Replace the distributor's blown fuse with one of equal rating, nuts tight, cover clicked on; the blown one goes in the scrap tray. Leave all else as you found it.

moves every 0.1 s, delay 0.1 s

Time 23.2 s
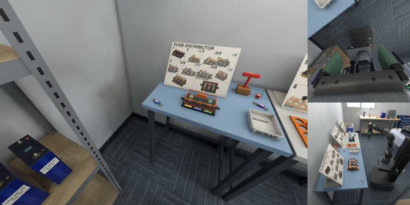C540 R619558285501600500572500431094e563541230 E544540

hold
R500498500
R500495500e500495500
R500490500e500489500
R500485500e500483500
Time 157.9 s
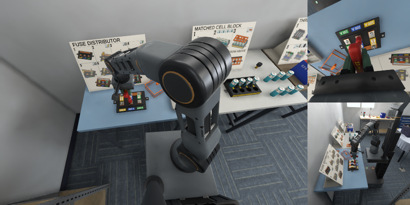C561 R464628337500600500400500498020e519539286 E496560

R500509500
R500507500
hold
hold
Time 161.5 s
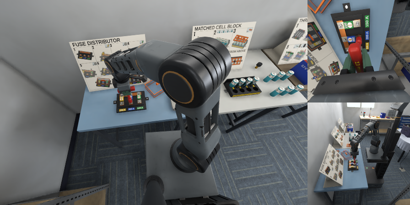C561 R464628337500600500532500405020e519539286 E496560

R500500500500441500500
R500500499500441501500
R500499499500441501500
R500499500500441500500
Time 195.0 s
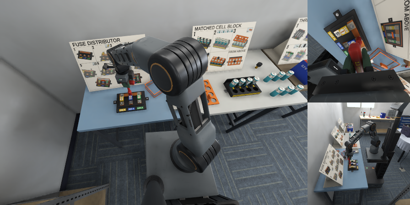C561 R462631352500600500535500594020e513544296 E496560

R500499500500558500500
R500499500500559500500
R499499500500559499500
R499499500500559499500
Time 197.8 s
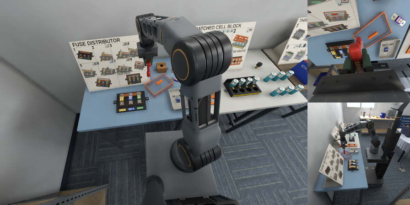C561 R493612377500600499596500527020e525543300 E496560

R532509537501452500500
R529509539500453500500
R525510542500453500500
R521511544501453501500
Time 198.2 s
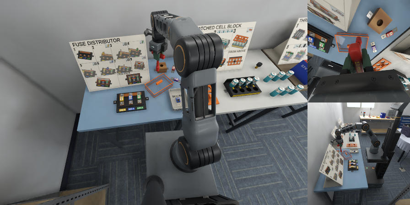C561 R507616394500600499555500584020e528550312 E496560

R516513545501454501500
R512515542501458500500
R506517531501471500500
R502517517501486500500
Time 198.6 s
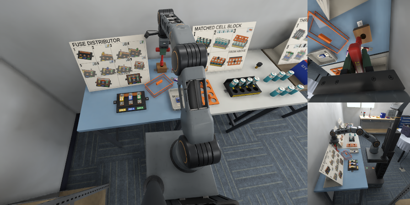C561 R514623412500600500493500600020e530566328 E496560

R499511507500494500500
R499503502500498500500
hold
hold
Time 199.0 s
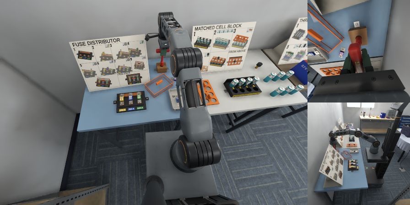C561 R514626416500600500485500599020e530573332 E496560

hold
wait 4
R500501500
R500502500
R500503500
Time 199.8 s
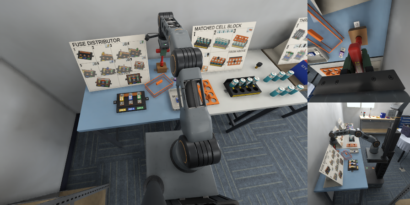C561 R513627416500600500485500599020e529573332 E496560

R500502499
R500503499
R500502500
R500501500
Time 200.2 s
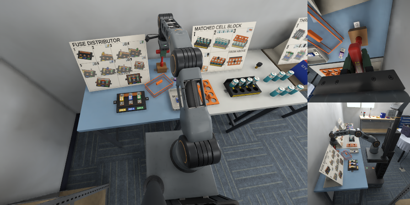C561 R513628416500600500485500599020e529573332 E496560

R500500500
hold
hold
R500506500
R500513499
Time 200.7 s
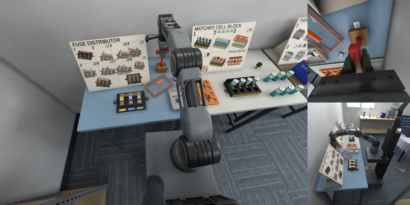C561 R513629416500600500485500599020e529573332 E496560

R500515500
R500512500
R500508500
R500504500
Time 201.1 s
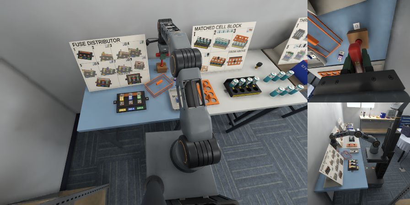C561 R513635416500600500485500599020e529574333 E496560

hold
hold
R500501500500501500514
hold
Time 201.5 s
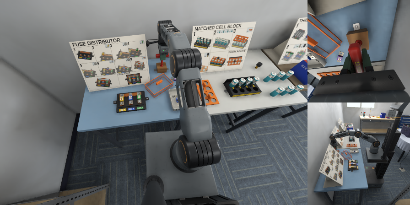C561 R513636416500600500485500599020e529574333 E496560

hold
hold
hold
hold
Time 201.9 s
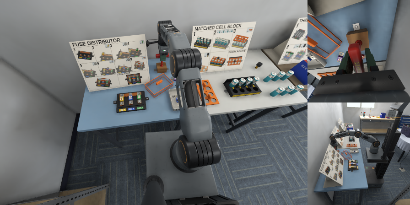C561 R513636416500600500486500599034e529574333 E496560

hold
hold
hold
hold
hold
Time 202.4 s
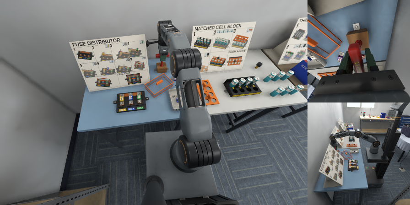C561 R513636416500600500486500599034e529574333 E496560

hold
hold
R500488500
R500476499
R500471497500499500500
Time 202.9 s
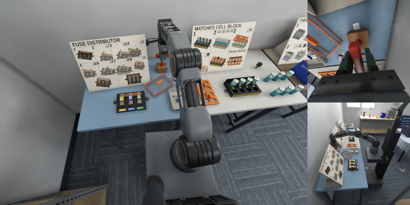C561 R513632416500600500486500599034e529574333 E496560

R500473493500497500500
R498480480500493500500
R496492465500489500500
R495505456500486500500
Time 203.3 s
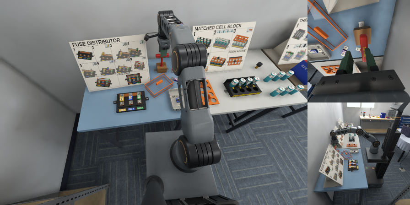C561 R513623409500600500479500598034e530566328 E496560

R495516452500484500500
R495523453499484500500
R495527455499484500500
R496529457499484500500
